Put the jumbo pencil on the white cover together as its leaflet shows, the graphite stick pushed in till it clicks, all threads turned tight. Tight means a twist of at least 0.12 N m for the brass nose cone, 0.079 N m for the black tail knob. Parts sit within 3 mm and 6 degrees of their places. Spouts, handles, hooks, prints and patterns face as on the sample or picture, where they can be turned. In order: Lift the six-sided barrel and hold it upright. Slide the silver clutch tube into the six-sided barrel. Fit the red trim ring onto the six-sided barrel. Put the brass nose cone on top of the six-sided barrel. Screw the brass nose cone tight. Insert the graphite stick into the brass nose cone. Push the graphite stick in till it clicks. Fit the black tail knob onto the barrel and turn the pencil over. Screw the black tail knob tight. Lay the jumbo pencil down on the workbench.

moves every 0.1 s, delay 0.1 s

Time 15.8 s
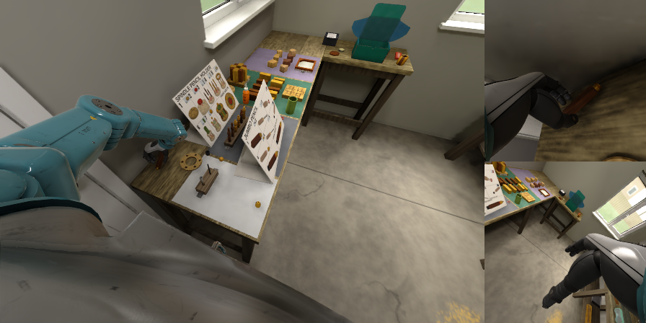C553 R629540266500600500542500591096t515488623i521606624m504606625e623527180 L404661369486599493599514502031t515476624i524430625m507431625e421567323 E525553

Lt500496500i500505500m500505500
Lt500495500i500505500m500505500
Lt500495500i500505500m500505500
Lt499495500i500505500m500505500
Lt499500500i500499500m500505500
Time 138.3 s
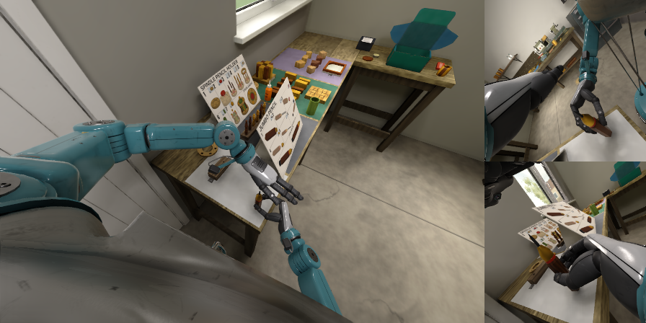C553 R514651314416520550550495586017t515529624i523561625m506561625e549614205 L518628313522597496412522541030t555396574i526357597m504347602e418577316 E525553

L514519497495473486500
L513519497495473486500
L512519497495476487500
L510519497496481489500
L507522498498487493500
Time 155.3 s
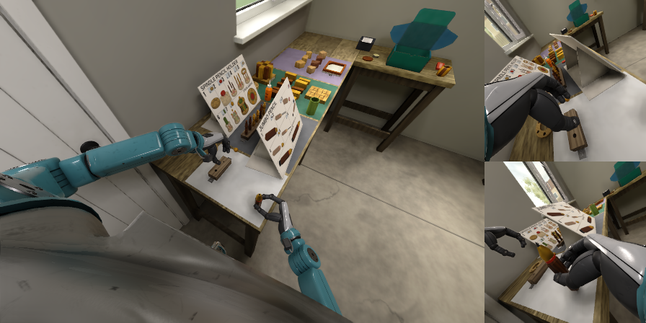C553 R514651314416520550550495586017t515529624i524561625m506562625e549614205 L479630353524597501463510408042t516482624i524425625m506424625e394582293 E525553

L488521545498471495500t499500500i501500500m501500500
L493522547498471494500i500498500
L497523548498471494500t500505501m500497501
L500523548497472495500
L502523545497473495500
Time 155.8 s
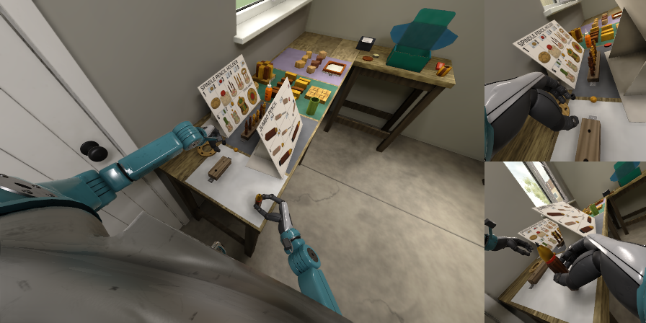C553 R514651314416520550550495586018t515529624i524561625m506562625e549614205 L473641377532594510515506401041t515481624i524425625m507425625e411595294 E525553

L504522542498475496500
L506522535499484497500
L507521529
L506519522501499500500
L506515517
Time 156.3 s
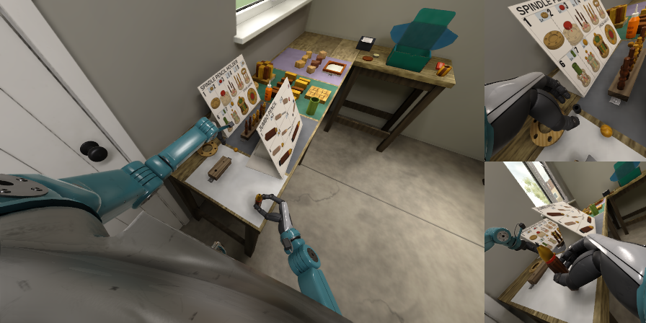C553 R514651314416520550550495586018t515529624i524561625m506562625e549614205 L473653397533593517548499412042t515482625i524425625m506424626e434597304 E525553

L504508510
hold
hold
hold
hold
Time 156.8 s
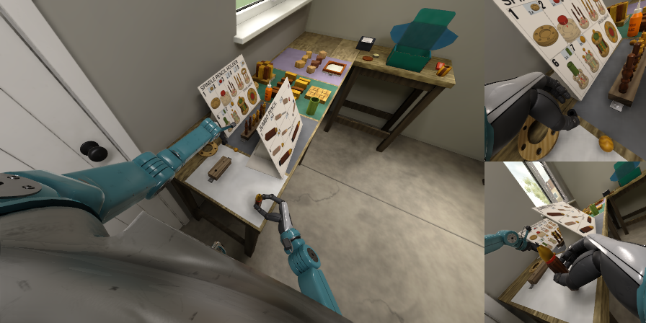C553 R514651314416520550550495586018t515529624i524561625m506562625e549614205 L475657402533593518548500412042t515482625i524425625m506424626e440595307 E525553

L501507499t500493500i500505500m500506500
L500514499
L500517499m500506500
L500515500500499500500t500495500i500505500m500506500
L500509500t500495500m500506500
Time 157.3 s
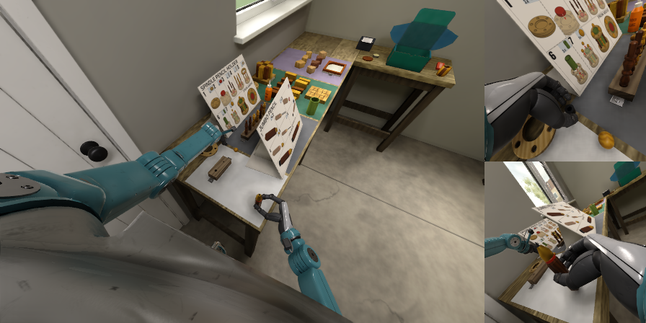C553 R514651314416520550550495586018t515529624i524561625m506562625e549614205 L475663401533593518548500412030t515475625i524430625m506431626e443594308 E525553

Li500505500m500506500
Lt500495500i500505500m500506500
Rt503518495 Lt500495500i500505500m500506500
Lt500495500i500505500m500506500
Lt499500499i500505500m500501499
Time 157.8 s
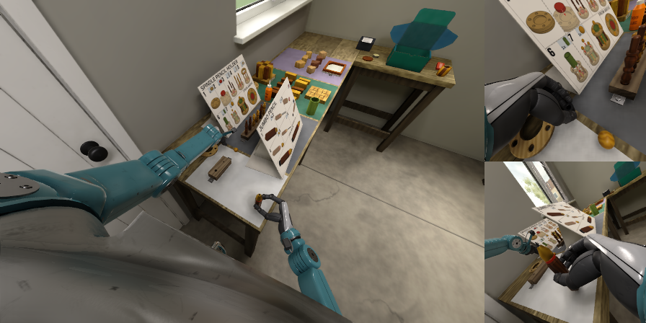C553 R514651314416520550550495586018t516529624i524561625m506561625e549614205 L475664402533593518548500413017t516469625i524437625m506438626e444594308 E525553

Li500505500m500500499
Lt500496499i500501500m500503499
Lt501491498i500500499m500505499
Lt501487497i499502499m500507498
Lt501486496i499504498m500507497
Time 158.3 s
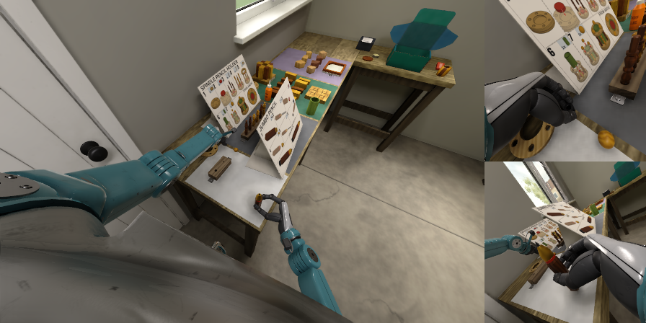C553 R514651314416520550550495586018t516528624i524561625m506561625e549614205 L475664402533593518548500413014t515468624i524439625m507439626e444594308 E525553

Lt501488497
Li499505498
L500495500
L500486500
L500473501e483500499
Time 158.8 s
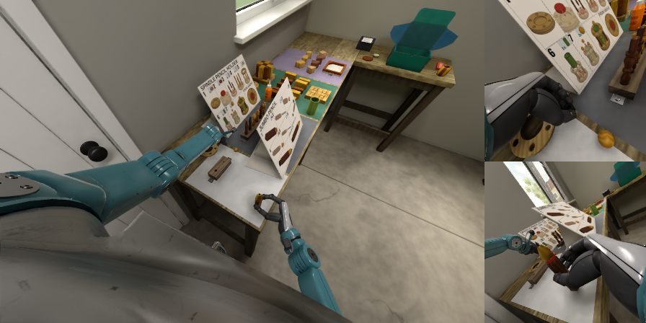C553 R514651314416520550550495586018t516528624i524561625m506561625e549614205 L475663401533593518548500413014t516468624i524440625m507439626e444594308 E525553

L500461501
L500452499
L501447498
L504449491
L508455477
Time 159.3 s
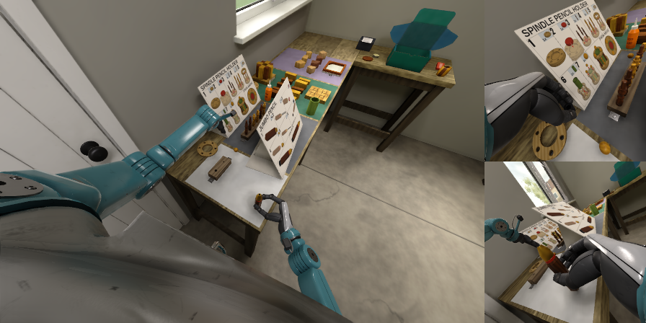C553 R514651314416520550550495586018t516528624i524561625m506561625e549614205 L475640401533593519549500413014t516468624i524440625m507439626e434594307 E525553

L512465465499505500500
L514475457499515500500e472504486
L516485452500521500500e468502484
L517492449500522500500
L518496449499521500500
